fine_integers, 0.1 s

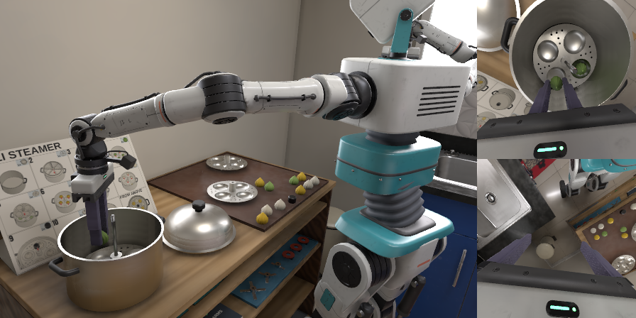R 300 -350 396, 0 0 -100, 34 94 0, 128. L 241 762 101, 0 0 -100, -86 51 0, 31. Base. Camera -519 868 558, 80 -51 -33, -52 -85 5
29973,-35030,39594,-5395,-30932,-9,12800,24130,76236,10142,15608,-27216,-14,3091,0,0,0

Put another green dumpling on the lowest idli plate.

29977,-35034,39590,-5397,-30931,-1,12800,24129,76232,6542,15615,-27241,-48,2954,-1,5,2
